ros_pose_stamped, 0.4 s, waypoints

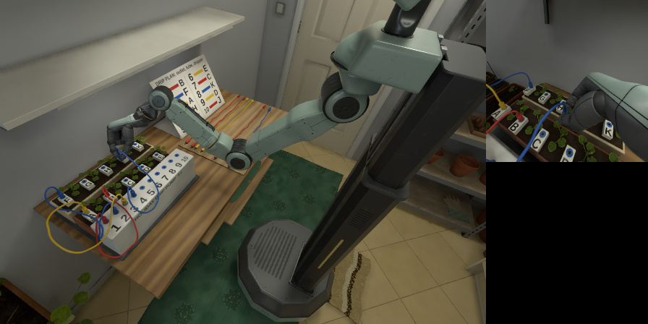R 713 320 985, -9 50 -86, 98 18 0, 0, tips 20 43 149, 21 70 150, 8 54 76, -13 52 68. Base. Camera 78 675 1613, 27 -64 -72, -88 -47 9
pose: {position: {x: 0.7126, y: 0.3195, z: 0.9850}, orientation: {x: -0.619, y: -0.741, z: -0.167, w: 0.201}}
gripper: {position: 0.0002}
thumb: {thumb_x: 0.0200, thumb_y: 0.0426, thumb_z: 0.1487}
index: {index_x: 0.0214, index_y: 0.0697, index_z: 0.1500}
middle: {middle_x: 0.0082, middle_y: 0.0541, middle_z: 0.0760}
ring: {ring_x: -0.0134, ring_y: 0.0522, ring_z: 0.0676}
base: {forward: 0.0000, left: 0.0000, turn_left: 0.000}

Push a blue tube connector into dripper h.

pose: {position: {x: 0.7452, y: 0.3901, z: 0.9898}, orientation: {x: -0.619, y: -0.738, z: -0.169, w: 0.208}}
gripper: {position: 0.0001}
thumb: {thumb_x: 0.0219, thumb_y: 0.0567, thumb_z: 0.1445}
index: {index_x: 0.0234, index_y: 0.0561, index_z: 0.1452}
middle: {middle_x: 0.0082, middle_y: 0.0536, middle_z: 0.0763}
base: {forward: -0.0001, left: 0.0000, turn_left: 0.000}
